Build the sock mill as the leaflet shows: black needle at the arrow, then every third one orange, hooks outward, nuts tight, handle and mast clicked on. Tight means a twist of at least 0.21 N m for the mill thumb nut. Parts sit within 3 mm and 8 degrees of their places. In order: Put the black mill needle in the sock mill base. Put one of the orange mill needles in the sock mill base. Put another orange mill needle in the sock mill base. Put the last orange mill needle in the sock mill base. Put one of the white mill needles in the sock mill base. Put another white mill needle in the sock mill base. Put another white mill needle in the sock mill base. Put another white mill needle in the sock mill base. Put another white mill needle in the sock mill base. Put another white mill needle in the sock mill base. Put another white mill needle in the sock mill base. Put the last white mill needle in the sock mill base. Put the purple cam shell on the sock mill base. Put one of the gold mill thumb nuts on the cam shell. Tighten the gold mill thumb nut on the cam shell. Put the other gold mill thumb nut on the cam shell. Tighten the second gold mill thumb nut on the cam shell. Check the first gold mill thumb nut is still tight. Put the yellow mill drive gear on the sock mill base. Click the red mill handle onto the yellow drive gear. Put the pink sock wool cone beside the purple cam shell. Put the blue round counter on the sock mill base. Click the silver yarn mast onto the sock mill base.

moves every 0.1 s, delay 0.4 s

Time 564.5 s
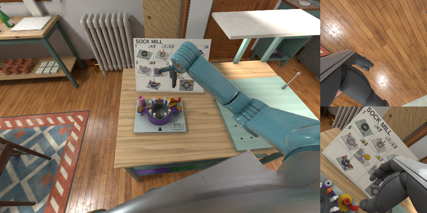C555 R517612366501600501496499600047t515516624i522578625m504578625e571591304 L439697124516524404518404479096t515512623i521394624m504394625e444592155 E479554

hold
hold
R500500500500499500500
hold
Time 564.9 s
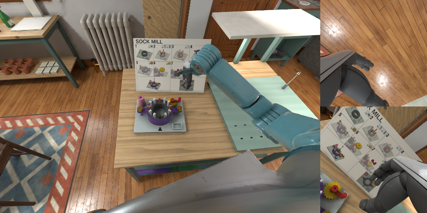C554 R534613367501600501498499600047t515516624i522578625m504578625e587590299 L438697128514524404518404478096t515512623i521394624m504394625e443591158 E479554

hold
B500499500
B498493504
B496482512
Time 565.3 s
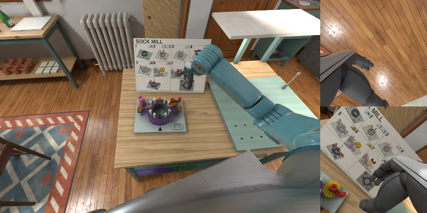C555 R531614365501600501495499600047t515516624i522578625m504578625e586590298 L440698124516524404518404479096t515512623i521394624m504394625e444592155 E479554

B493469520
B491457527
B489449532
B488443535
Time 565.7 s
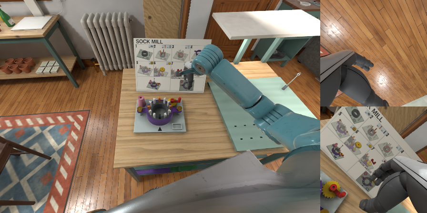C554 R535613367502600501496499600047t515516624i522578625m504578625e589589298 L440697127514524404518404478096t515512623i521394624m504394625e444591158 E479554

B487441537
B488442537
B489446534
B490453530
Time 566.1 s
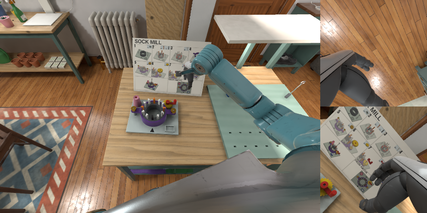C554 R534613369501600501495499600047t515516624i522578625m504578625e587590300 L444697128516524404518404479096t515512623i521394624m504394625e444591159 E479554

B492462524
B494473517
B497486509
hold
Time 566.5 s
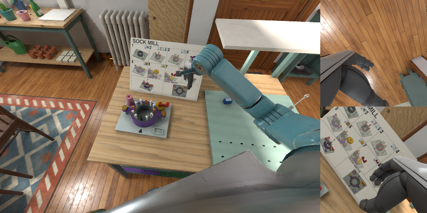C554 R532614368501600501494499600047t515516624i522578625m504578625e586590299 L442698126516524404518404479096t515512623i521394624m504394625e443592157 E479554

hold
hold
hold
hold
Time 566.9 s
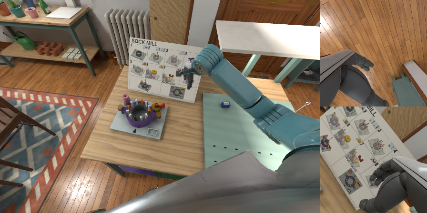C555 R531611368501600501495499600047t515516624i522578625m504578625e586587300 L439694127515524404518404478096t515512623i521394624m504394625e443589158 E479554

hold
hold
R511505500
R523511499
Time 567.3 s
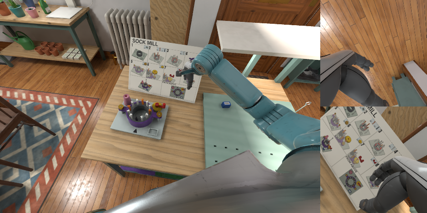C555 R532611368501600501495499600047t515516624i522578625m504578625e587587300 L439694127515524404518404479096t515512623i521394624m504394625e444589158 E479554

R533517499
R540520499
R546523499
R550524499
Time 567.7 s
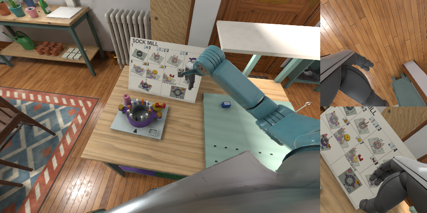C555 R535612368501600501495499600047t515516624i522578625m504578625e588587299 L439695127515524404518404478096t515512623i521394624m504394625e444589158 E479554

R551525498499500501500
R550525498
R550525499
R548525499
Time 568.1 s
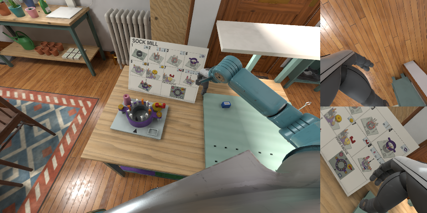C555 R553621368501600501495499600047t515516624i522578625m504578625e601585290 L439695127515524404518404478096t515512623i521394624m504394625e444589158 E479554

R544522498
R538519498
R531515499
R524512500
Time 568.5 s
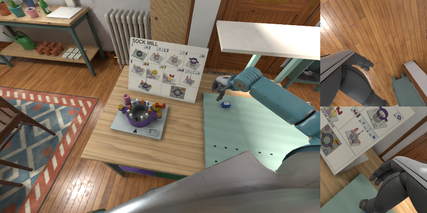C555 R574632367500600500495500600047t515516624i522578625m504578625e612579281 L439695127515524404518404478096t515512623i521394624m504394625e444589158 E479554

R514507500
hold
hold
hold
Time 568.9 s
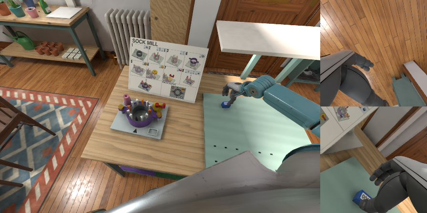C555 R590640367500600500495500600047t515516624i522578625m504578625e617575277 L439695127515524404518404478096t515512623i521394624m504394625e444589158 E479554

hold
R499506499500501500500
R498513499
R499516499500501500500
R499515499
